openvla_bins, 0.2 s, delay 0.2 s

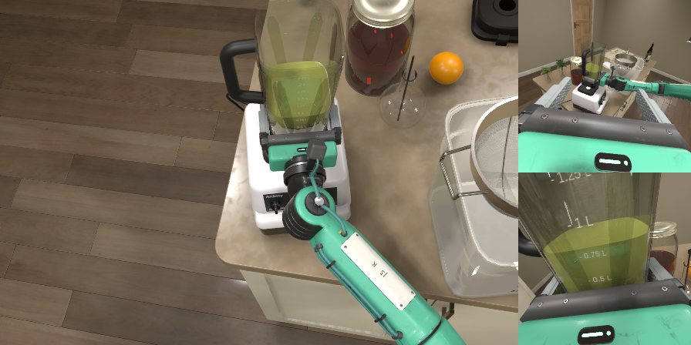R 66 -122 984, -6 -90 44, 100 -8 -2, 106. L -337 10 672, 91 -32 26, 41 83 -38, 110. Camera 1146, -11 -41 -90

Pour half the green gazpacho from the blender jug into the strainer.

146 140 110 126 108 137 197 128 128 128 128 128 128 255
